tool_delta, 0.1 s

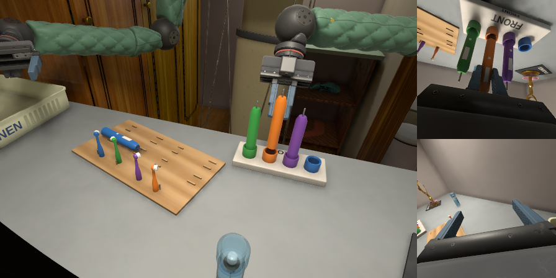R -415 202 486, 37 14 -92, -93 0 -37, 110. L 164 274 498, -18 75 -64, 96 0 -27, 22. Camera 419, 2 58 82, 100 -3 0

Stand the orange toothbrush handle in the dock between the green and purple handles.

R500500500500500500500 L503501505500500500478
